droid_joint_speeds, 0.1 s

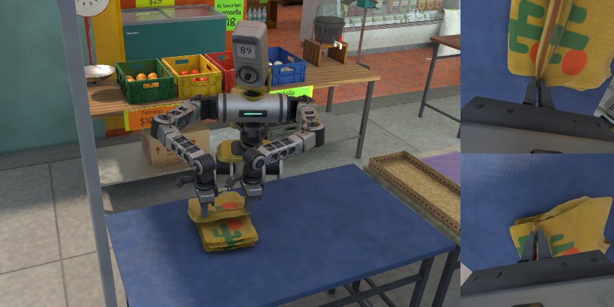R joints 98 30 -102 68 101 -89 -66, 542 -197 128, -7 -1 -100, -97 -22 7, 5. L joints 94 1 -95 58 -80 87 -20, 507 -40 127, -5 -6 -100, -98 -21 7, 6. Torso joints 348. Base. Camera 1854 -164 1091, -88 4 -48, 3 100 2

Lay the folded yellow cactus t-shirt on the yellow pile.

[-0.18, -0.32, -0.03, -0.62, -0.01, 0.08, -0.30, 1.00, -0.14, -0.21, -0.05, -0.62, -0.04, -0.04, -0.41, 0.95, 0.010, 0.000, 0.000, 0.00]
